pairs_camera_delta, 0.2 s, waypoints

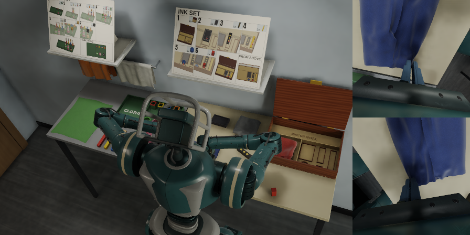R 157 246 1758, 16 62 77, 51 -72 47, 2. L -14 192 1837, 16 62 77, -39 76 -53, 6. Base. Camera 1512, -15 -65 -75

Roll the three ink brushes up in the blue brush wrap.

R: position x=+0 y=-6 z=-3 rotation rx=-0.4 ry=-0.6 rz=+0.3 grip=+2 | L: position x=-1 y=-6 z=-4 rotation rx=-0.7 ry=+0.3 rz=-0.1 grip=-1 | base forward=+0 left=+0 turn_left=+0.0
